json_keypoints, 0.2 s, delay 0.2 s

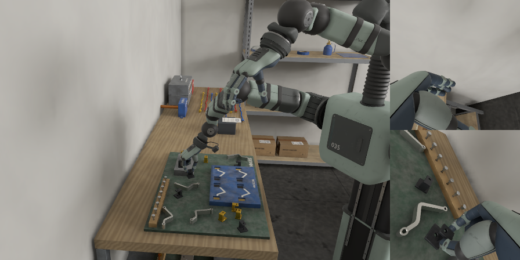R 448 -491 935, -5 -2 -100, 99 -16 -5, 5, tips 13 27 104, 14 51 105, 5 38 53, -8 36 47. L 567 57 1415, 0 0 -100, -100 0 0, 81, tips 13 10 103, 18 -89 104, 3 -89 105, -11 -90 102. Base. Camera 951 604 1613, -40 -84 -38, -90 43 2
{"right": {"points": [454.6, -489.2, 1054.6, 436.3, -489.5, 935.4, 460.5, -493.4, 934.2], "thumb": [12.9, 27.0, 104.0], "index": [14.1, 50.8, 105.2], "middle": [5.2, 37.6, 53.1], "ring": [-8.4, 35.7, 47.3]}, "left": {"points": [567.4, 57.2, 1534.7, 516.9, 57.5, 1414.8, 617.5, 57.5, 1414.6], "thumb": [12.6, 10.3, 103.3], "index": [17.7, -89.0, 104.3], "middle": [3.3, -89.5, 105.3], "ring": [-10.6, -90.1, 102.1]}, "base": [0.0, 0.0, 0.000]}

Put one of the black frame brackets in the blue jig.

{"right": {"points": [439.2, -464.7, 1054.3, 419.1, -468.6, 935.7, 438.8, -465.9, 933.9], "thumb": [14.9, 38.0, 101.0], "index": [14.1, 40.8, 102.2], "middle": [5.2, 37.6, 53.0], "ring": [-8.4, 36.7, 46.3]}, "left": {"points": [567.1, 57.9, 1534.8, 516.7, 58.0, 1414.9, 617.3, 58.1, 1414.8]}, "base": [-0.3, -0.1, 0.000]}
